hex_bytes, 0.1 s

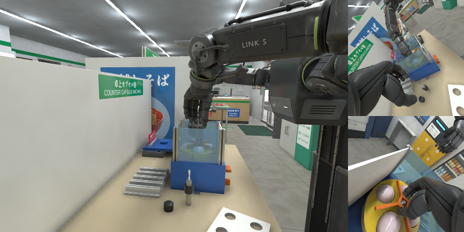R 106 219 760, 0 100 0, -13 -1 -99, 23, tips 13 21 104, 19 56 105, 5 56 105, -9 36 47, -18 35 43. L 76 90 512, 0 100 0, 11 0 -99, 44, tips 13 -11 104, 18 -68 105, 4 -68 105, -11 -68 102, -23 -70 92. Base. Camera 1142, 0 14 99, 100 -1 0

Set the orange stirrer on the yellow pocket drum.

80280080D800800800E54800800800800800800800800800800800800800800800800800800800800800763800800800800800800800800800800800800800800800800800800
